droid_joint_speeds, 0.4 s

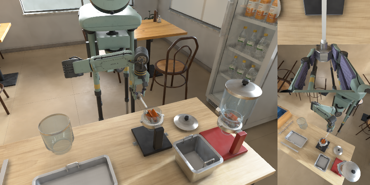R joints 51 105 -66 122 123 -103 -109, 548 83 935, -12 -1 -99, 12 -99 -1, 39. Torso joints 567. Camera 1397 -135 1554, -80 20 -57, 24 97 1

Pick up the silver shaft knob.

[-0.02, -0.01, -0.01, -0.05, -0.03, -0.02, -0.05, 1.00, 0.000]
